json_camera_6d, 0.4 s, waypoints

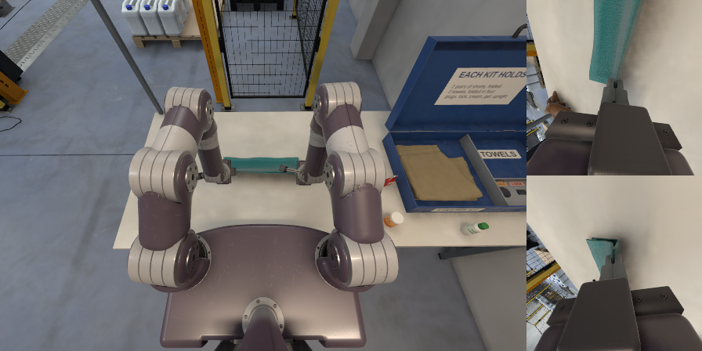R 153 -14 917, -5 -4 100, -1 100 4, 4. L -150 -21 919, 5 -6 100, 1 100 6, 4. Base. Head 0 62. Camera 1663, 0 -47 -88
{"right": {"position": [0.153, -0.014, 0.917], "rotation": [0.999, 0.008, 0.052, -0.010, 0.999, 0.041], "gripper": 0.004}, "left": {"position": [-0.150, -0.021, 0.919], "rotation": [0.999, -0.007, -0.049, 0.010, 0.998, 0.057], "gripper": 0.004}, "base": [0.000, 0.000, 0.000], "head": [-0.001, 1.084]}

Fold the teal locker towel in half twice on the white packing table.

{"right": {"position": [0.154, 0.030, 0.921], "rotation": [0.998, 0.008, 0.064, -0.016, 0.990, 0.138], "gripper": 0.000}, "left": {"position": [-0.150, 0.025, 0.924], "rotation": [0.998, -0.009, -0.066, 0.019, 0.988, 0.156], "gripper": 0.000}, "base": [0.000, 0.000, 0.000], "head": [-0.002, 1.084]}
